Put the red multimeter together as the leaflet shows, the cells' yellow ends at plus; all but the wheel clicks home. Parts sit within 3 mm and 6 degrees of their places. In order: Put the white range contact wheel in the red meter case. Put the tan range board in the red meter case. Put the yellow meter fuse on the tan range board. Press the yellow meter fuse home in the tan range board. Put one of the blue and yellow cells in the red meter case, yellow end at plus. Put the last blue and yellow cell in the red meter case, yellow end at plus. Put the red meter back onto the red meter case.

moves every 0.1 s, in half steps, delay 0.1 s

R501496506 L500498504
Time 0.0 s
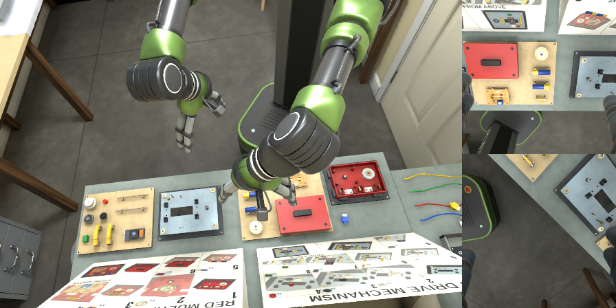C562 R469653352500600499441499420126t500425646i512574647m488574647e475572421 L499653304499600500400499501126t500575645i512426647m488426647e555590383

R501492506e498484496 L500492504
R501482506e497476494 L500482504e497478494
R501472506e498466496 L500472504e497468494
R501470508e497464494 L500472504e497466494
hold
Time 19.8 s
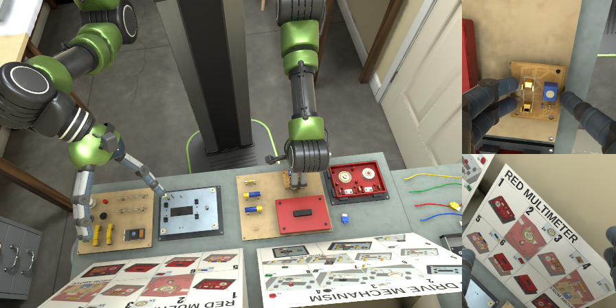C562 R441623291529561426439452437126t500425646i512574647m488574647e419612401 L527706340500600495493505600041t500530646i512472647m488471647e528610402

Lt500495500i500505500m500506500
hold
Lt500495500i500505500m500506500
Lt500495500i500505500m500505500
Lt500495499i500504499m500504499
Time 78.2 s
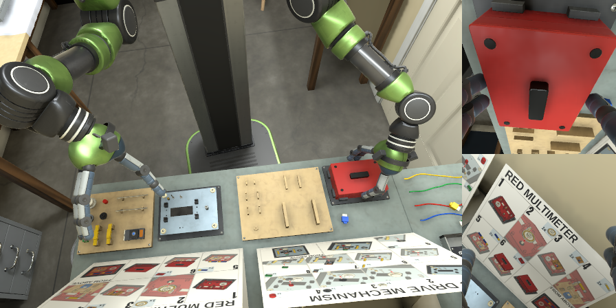C562 R442623291529561426439452437126t500425646i512574647m488574647e419612401 L572701334463593499506501400100t500558645i512441646m488441647e538611409

hold
hold
L498486502
L498464502t500499500
L501440506496500499500
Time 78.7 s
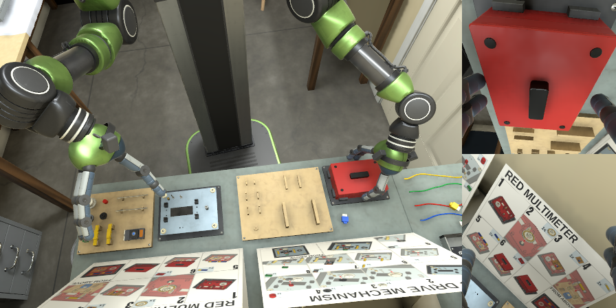C562 R442623291529561426439452437126t500425646i512574647m488574647e419612401 L572700334463593499506501400105t500562645i512440646m488440647e538611409

L501424512490500497500
L503420522481498494500
L506426530471498491500
L506436535465496490500
L509444539460496489500
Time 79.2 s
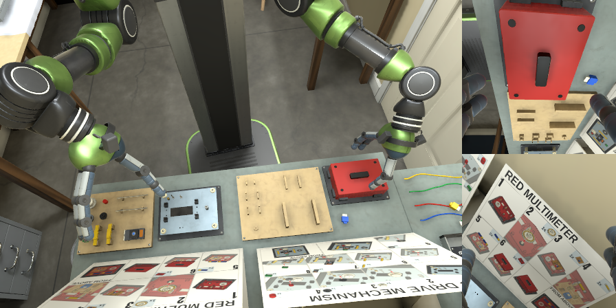C562 R442623291529561426439452437126t500425646i512574647m488574647e419612401 L573687337466593488507490401104t500561645i512440646m488440647e531612417

L511448541458496489500
L511450541458498489500
L511452541456498489500
L511452541456496487500
L509456539460496489500
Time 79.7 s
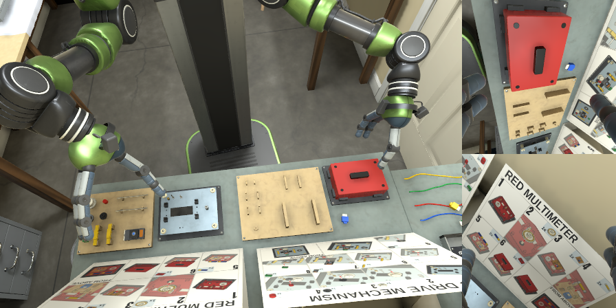C562 R442623291529561426439452437126t500425646i512574647m488574647e419612401 L575676344474588462507462408104t500561645i512440646m488440647e519611426

L508462533467496490500
L507472525475498493500
L504484516
hold
hold
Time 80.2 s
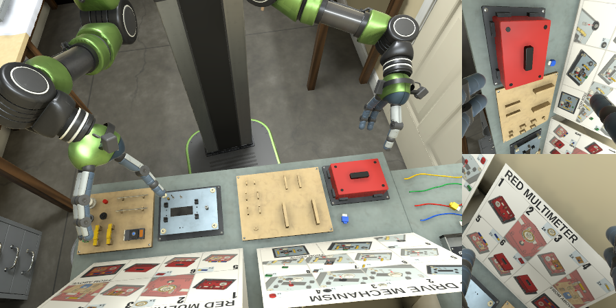C562 R442623291529561426439452437126t500425646i512574647m488574647e419612401 L577670349479581445506445417104t500561645i512440646m488440647e511610427

hold
hold
hold
hold
hold
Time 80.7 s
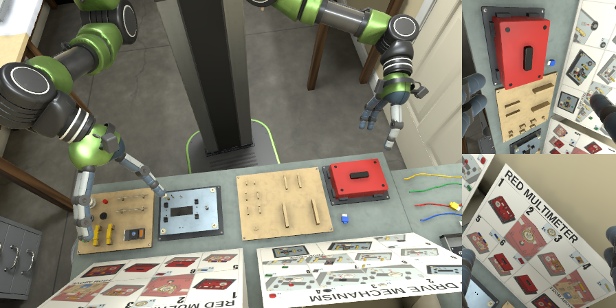C562 R442623291529561426439452437126t500425646i512574647m488574647e419612401 L577670349479581444506444417104t500561645i512440646m488440647e511610427

hold
hold
hold
hold
hold
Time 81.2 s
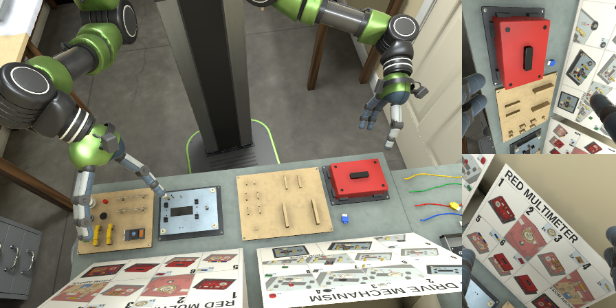C562 R442623291529561426439452437126t500425646i512574647m488574647e419612401 L577670349479581444506444417104t500561645i512440646m488440647e511610427

done
